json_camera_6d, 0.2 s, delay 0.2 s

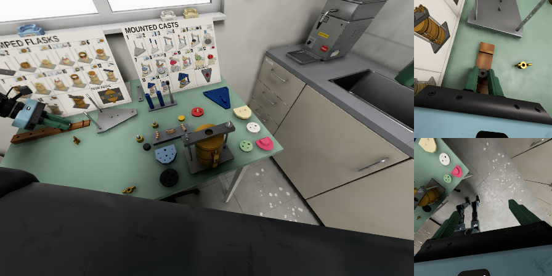R 347 -82 190, 0 59 81, 99 11 -8, 110. L -594 -57 580, 53 31 79, 37 75 -55, 21. Base. Head 8 54. Camera 1339, 0 -59 -81
{"right": {"position": [0.347, -0.082, 0.190], "rotation": [0.140, -0.800, 0.583, 0.990, 0.114, -0.081], "gripper": 0.110}, "left": {"position": [-0.594, -0.057, 0.580], "rotation": [0.760, -0.586, -0.282, 0.373, 0.748, -0.549], "gripper": 0.021}, "base": [0.000, 0.000, 0.000], "head": [0.141, 0.941]}

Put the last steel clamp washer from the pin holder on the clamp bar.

{"right": {"position": [0.347, -0.082, 0.190], "rotation": [0.140, -0.800, 0.583, 0.990, 0.114, -0.081], "gripper": 0.110}, "left": {"position": [-0.594, -0.078, 0.552], "rotation": [0.760, -0.586, -0.282, 0.373, 0.748, -0.549], "gripper": 0.012}, "base": [0.000, 0.000, 0.000], "head": [0.138, 0.940]}
